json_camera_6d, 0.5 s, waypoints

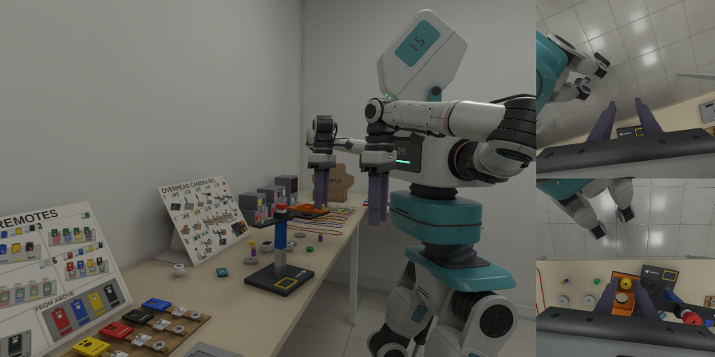R 176 83 1050, -2 100 9, -54 7 -84, 35. L 270 98 777, 1 99 12, -59 10 -80, 45. Base. Camera 429, 0 -99 -12
{"right": {"position": [0.176, 0.083, 1.050], "rotation": [0.842, 0.064, -0.536, -0.539, 0.068, -0.839], "gripper": 0.035}, "left": {"position": [0.270, 0.098, 0.777], "rotation": [0.805, 0.066, -0.590, -0.593, 0.101, -0.799], "gripper": 0.045}, "base": [0.000, 0.000, 0.000]}

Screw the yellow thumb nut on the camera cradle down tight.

{"right": {"position": [0.176, 0.083, 1.050], "rotation": [0.965, -0.013, 0.263, 0.263, 0.090, -0.961], "gripper": 0.000}, "left": {"position": [0.270, 0.098, 0.777], "rotation": [0.805, 0.066, -0.590, -0.593, 0.101, -0.799], "gripper": 0.045}, "base": [0.000, 0.000, 0.000]}
